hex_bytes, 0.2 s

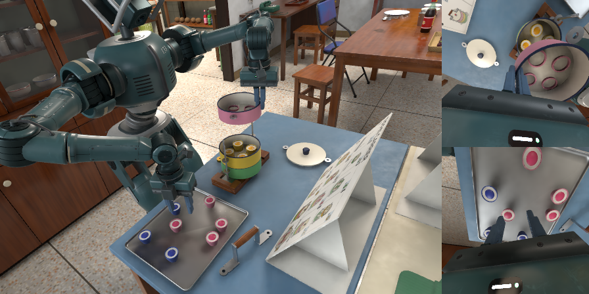R -178 582 549, 1 100 0, 98 -1 -21, 47. L 82 418 814, 0 100 0, -96 0 27, 4. Base. Camera 667, -6 57 82, 99 11 0

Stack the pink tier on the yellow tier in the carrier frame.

77C7258A28008008009349F780083E7F8806AC3FF4800800800
